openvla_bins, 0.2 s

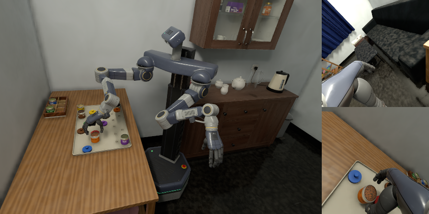R -408 150 1124, -8 86 51, -97 5 -24, 66, tips 14 6 125, 24 87 126, 6 87 126, -10 40 66, -22 39 59. L 238 252 942, -9 86 51, -17 -52 84, 96, tips 15 12 123, 21 -106 124, 4 -106 125, -13 -107 122, -28 -104 102. Base. Camera 817, 9 -86 -50

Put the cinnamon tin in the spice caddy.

128 136 133 128 128 128 155 129 131 128 128 124 128 128 124 128 128 128 128 128 128 128 128 128 128 128 128 128 255 128 128 128 128 128 128 128 128 128 128 128 128 128 128 128 128 128 128
